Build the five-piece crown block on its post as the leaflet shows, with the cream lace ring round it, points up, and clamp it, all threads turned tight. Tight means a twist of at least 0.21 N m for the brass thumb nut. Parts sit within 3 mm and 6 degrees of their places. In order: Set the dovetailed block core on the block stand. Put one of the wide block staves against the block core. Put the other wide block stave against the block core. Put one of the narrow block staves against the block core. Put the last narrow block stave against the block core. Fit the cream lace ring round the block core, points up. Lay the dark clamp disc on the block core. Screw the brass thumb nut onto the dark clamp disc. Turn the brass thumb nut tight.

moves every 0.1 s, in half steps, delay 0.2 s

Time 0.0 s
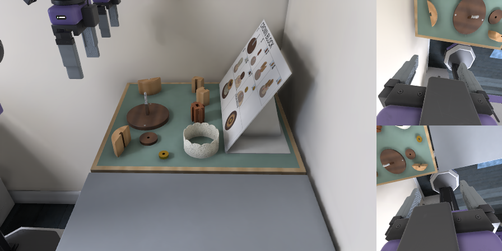C536 R444573402500600500492500400094e384534346 L434589504500600500492500400094e371522450

hold
B501500498
B503500492
B505500482
B508500473
R501500496 B510500464
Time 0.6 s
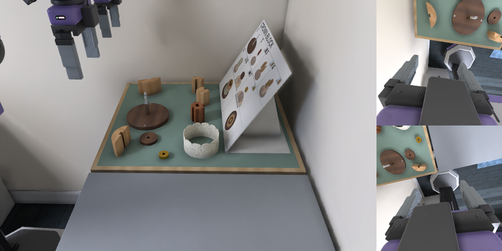C536 R445573401500600500491500400094e384534345 L436589503500600500491500400094e372522450

R501500496 L503500497 B513499456
L503500497 B515499449
B517499443
L501500496 B519499437
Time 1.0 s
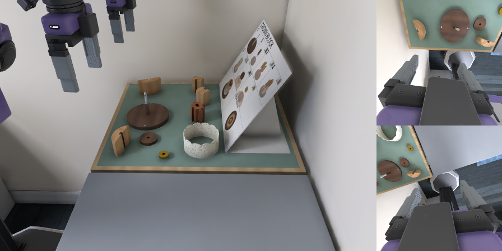C536 R448573386500600500479500402094e382534339 L451589489500600500480500402094e380522444

R500500497 B521499430
B523498426
B524498421
L500498497 B525498419
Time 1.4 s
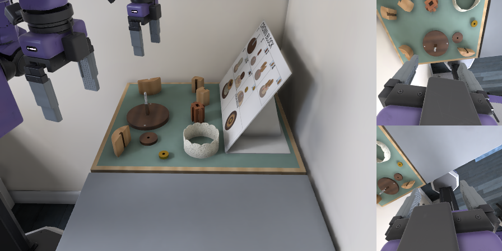C536 R450573365500600500464500407094e376534328 L469590465500600500464500407094e393522432

B525498418
R497500500 B525498416
B525498415
B525498416
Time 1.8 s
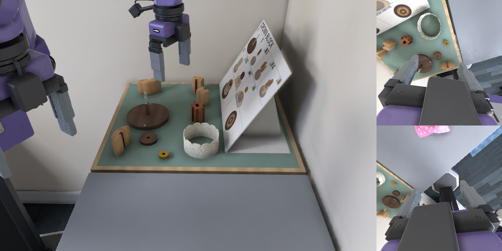C536 R445573330500600500440500420094e366534315 L491589421500600500441500420094e407522412

B525498418
B524498420
B523498424
B522498429
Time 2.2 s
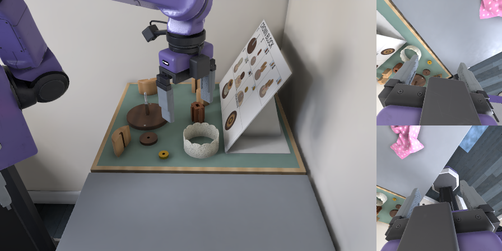C536 R433573300500600500423500437094e352534305 L500589378500600500423500437094e416522389

B520498434
B518499440
B516499447
R500498503 B514499453
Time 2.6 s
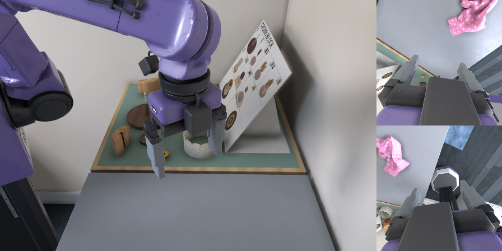C536 R417573278500600500411500454094e338534300 L498589340500600500411500454094e419522368

L500500503 B512499460
R501500501 L500500503 B509499469
B506499478
L502500504 B504499487
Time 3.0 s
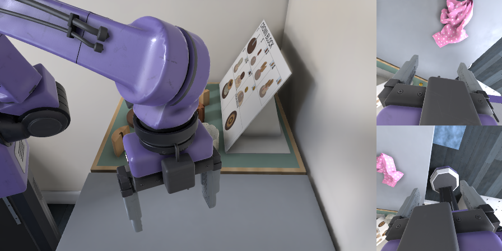C536 R405573266500600500406500466094e329534297 L494589317500600500406500466094e419522353

R503498505 L502500507
L502500504 B500499504
B499499513
B500499523
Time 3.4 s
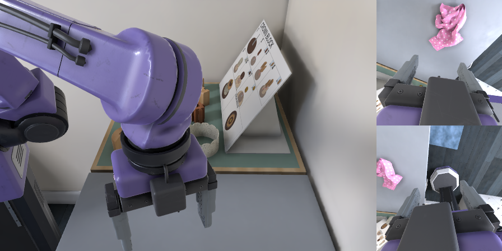C536 R402573263500600500405500469094e327534297 L492590312500600500405500469094e418522349

B500499531
R503500500 L501500501 B500499539
B500499546
L502500504 B500499554
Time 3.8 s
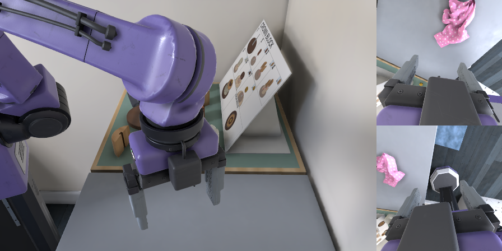C536 R408573266500600500407500463094e332534295 L496589320500600500407500463094e420522353

B500499560
B500499566
R501500501 B501499571
B501499576
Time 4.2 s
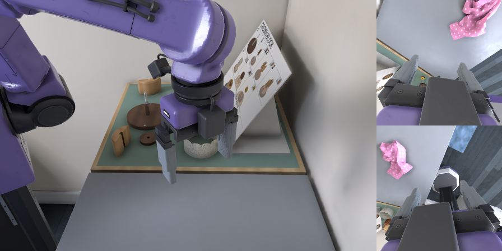C536 R428573276500600500415500448094e345534292 L504590345500600500415500448094e423522362

L499498501 B501499579
L500498503 B500499582
B500499584
B501499585
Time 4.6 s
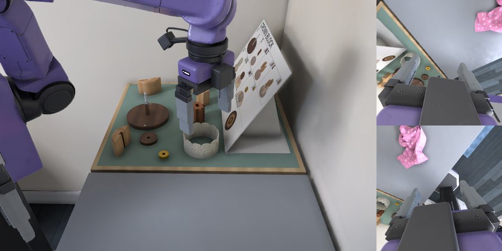C536 R449573294500600500429500430094e364534291 L508590378500600500429500430094e425522376

R499498501 B501499585
B501499585
B501499583
B501499581
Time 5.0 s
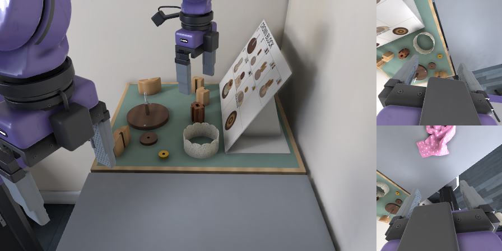C536 R467573319500600500448500414094e385534295 L503589415500600500448500414094e423522393

B501499578
L499500499 B501499573
B501499568
B501499562
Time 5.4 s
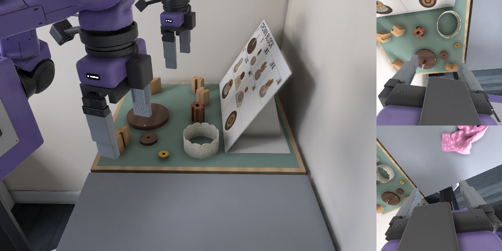C536 R478573346500600500469500405094e404534303 L491589448500600500470500405094e418522407

B501499556
R500500497 B501499549
B501499542
L500500497 B501499533
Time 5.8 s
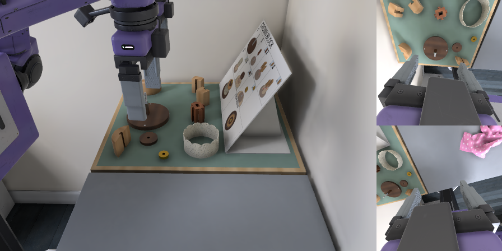C536 R481573367500600500487500401094e417534313 L476590470500600500487500401094e411522418

R500500497 B501498525
L501498496 B501498517
R498500496 L503498497 B501498509
R500500497
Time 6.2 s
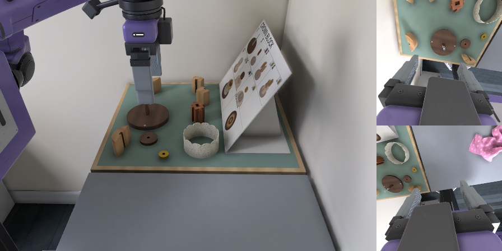C536 R482573378500600500496500400094e424534319 L468590480500600500496500400094e407522423

hold
hold
hold
B500500500
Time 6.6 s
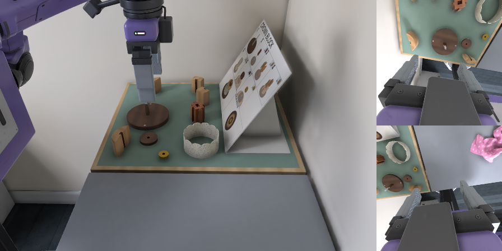C536 R482573379500600500497500400094e425534320 L467589480500600500497500400094e407522423

L500502500
L501512496500500506500
L502528489498502514500e512502516
L505548480496502523500e520502532
L505566470496504531500e528504547
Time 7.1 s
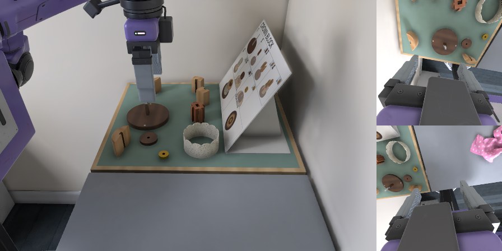C536 R482573379500600500497500400094e425534320 L467590480499600500497500400094e407522423

L508580461496506537500e537508558
L510590453498508541500e545514570
L514594445501510541500e548520581
L519592439503512538500e551528589
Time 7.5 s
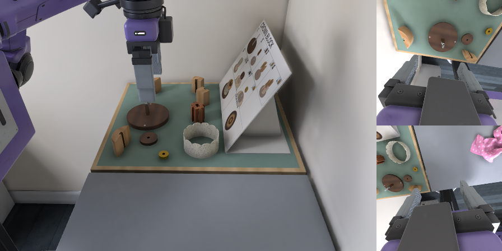C536 R482573379500600500497500400094e425534320 L468599476484599498495497400094e411523430

L528584436504514531500e550536596
L538574434508512521500e549544604
L550560435508510510500e544552607
L562542440508504497500e537558609
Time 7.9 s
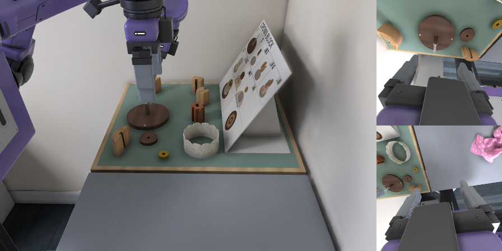C536 R482573379500600500497500400094e425534320 L471614467462593501490497401094e419527443

L572524449506496484500e528564606
L582504463506488473500e518566605
L587488481504478466500e511568601
L589474500504468460500e502566596
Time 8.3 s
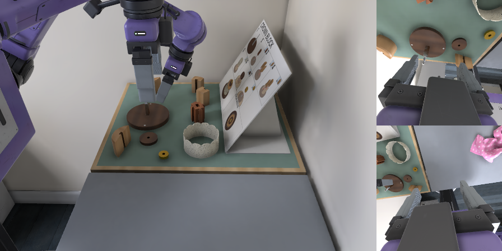C536 R482573379500600500497500400094e425534320 L480622457460591507486501401094e426536460

L585464520502460459500e496564588
L578458536501456460500e489560578
L568456547498454463500e485554567
L554458554498458469500e485546556
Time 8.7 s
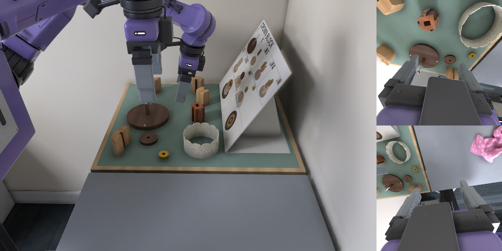C536 R482573379500600500497500400094e425534320 L492620455475597505498505400094e428547475

L542464552499462475500e484536545
L529474542498472482500e486528533
L517484529498480487500e491518522
L508492515
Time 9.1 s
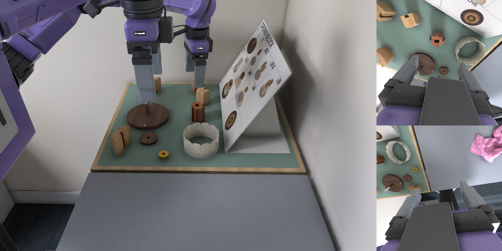C536 R482573379500600500497500400094e425534320 L503613463495600501526502403094e425555485

hold
hold
hold
L500516500500502500476
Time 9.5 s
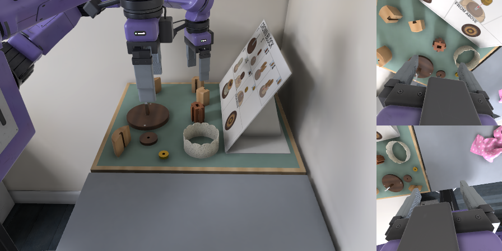C536 R482573379500600500497500400094e425534320 L506611467500600500534500406094e424557488

L500536500
L500568500
L500590500
L500600500e508536512
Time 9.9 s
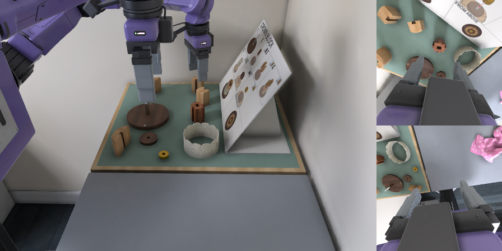C536 R482573379500600500497500400094e425534320 L506614467500600500533500406070e424557488

L499598499e509536511
L499582499501500499500e509530508
L499562499e510522504
L500538500e504514504
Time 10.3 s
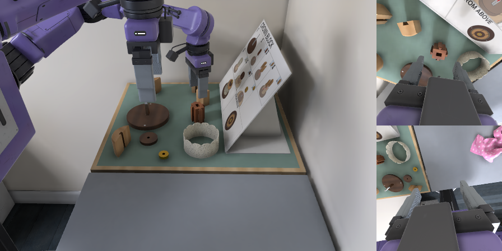C536 R482573379500600500497500400094e425534320 L506628467500600500534500406070e426562489

L500518500500500500500
hold
hold
hold
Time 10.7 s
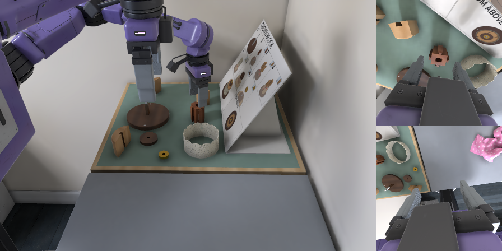C536 R482573379500600500497500400094e425534320 L506636467500600500533500406070e427565490

L497516500
L497532500
L497546500
L499550501
L500546500
